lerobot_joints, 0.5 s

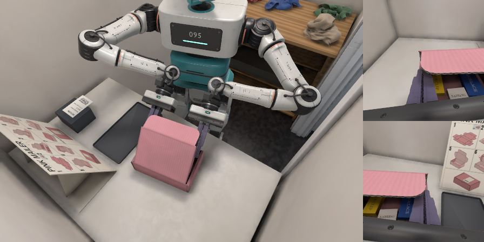R joints 99 19 -115 127 30 -99 127, 507 -89 117, 87 -12 -48, -17 -98 -7, 2. L joints 71 40 -90 131 10 -88 93, 527 110 115, 88 -6 -47, -3 -100 7, 2. Torso joints 357. Base. Camera 881 198 800, -56 -21 -80, -31 95 -3
{"right_j1.pos": 99.2, "right_j2.pos": 19.3, "right_j3.pos": -115.5, "right_j4.pos": 127.3, "right_j5.pos": 29.9, "right_j6.pos": -99.2, "right_j7.pos": 127.0, "right_grip.pos": 2, "left_j1.pos": 71.3, "left_j2.pos": 40.1, "left_j3.pos": -89.8, "left_j4.pos": 131.4, "left_j5.pos": 9.6, "left_j6.pos": -88.0, "left_j7.pos": 92.8, "left_grip.pos": 2, "t1.pos": 357.0, "forward.pos": 0.0, "left.pos": 0.0, "turn_left.pos": 0.0}

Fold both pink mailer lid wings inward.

{"right_j1.pos": 98.4, "right_j2.pos": 18.3, "right_j3.pos": -116.6, "right_j4.pos": 127.3, "right_j5.pos": 28.0, "right_j6.pos": -100.8, "right_j7.pos": 128.5, "right_grip.pos": 2, "left_j1.pos": 70.2, "left_j2.pos": 40.3, "left_j3.pos": -90.5, "left_j4.pos": 131.7, "left_j5.pos": 6.6, "left_j6.pos": -87.8, "left_j7.pos": 93.8, "left_grip.pos": 3, "t1.pos": 356.9, "forward.pos": 0.0, "left.pos": 0.1, "turn_left.pos": 0.0}
